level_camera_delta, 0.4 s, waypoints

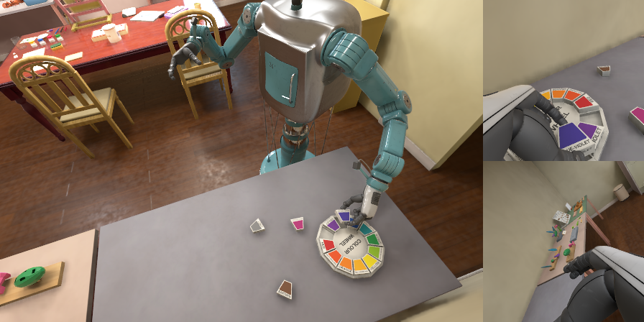R -272 460 825, 29 14 -95, -94 20 -26, 96, tips 15 -12 123, 21 106 124, 4 106 125. L 282 799 342, -55 84 2, 2 -1 100, 26, tips 16 -19 124, 15 -73 126, 7 -45 63. Base. Camera 867, -9 79 61, 99 11 0

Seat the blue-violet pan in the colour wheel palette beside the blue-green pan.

R500500500 L500510494499489500485t501490498i500510497m500500500 B500500500
